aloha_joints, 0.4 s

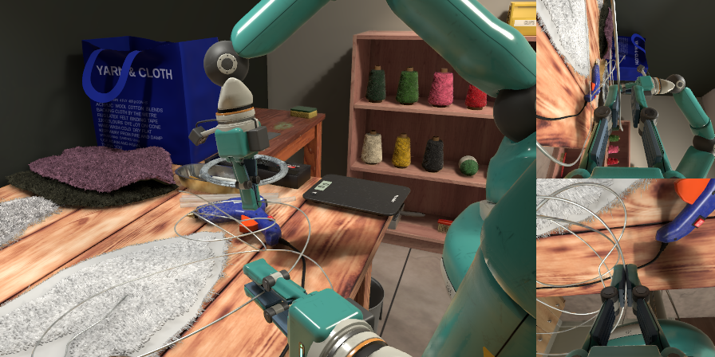R joints 6 36 93 -16 58 38, 499 -251 124, -13 12 -98, -55 -83 -3, 1. L joints 15 51 127 -74 -72 -98, 495 40 159, 50 -87 0, 1 0 100, 14. Torso joints 523. Camera 504 452 446, -5 -93 -37, -100 6 -2
[0.256, 0.886, 2.215, -1.288, -1.257, -1.706, 0.14, 0.109, 0.636, 1.618, -0.285, 1.013, 0.667, 0.01, 0.523]

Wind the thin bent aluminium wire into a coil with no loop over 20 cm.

[0.257, 0.887, 2.216, -1.289, -1.258, -1.707, 0.14, 0.108, 0.636, 1.619, -0.286, 1.012, 0.667, 0.00, 0.523]
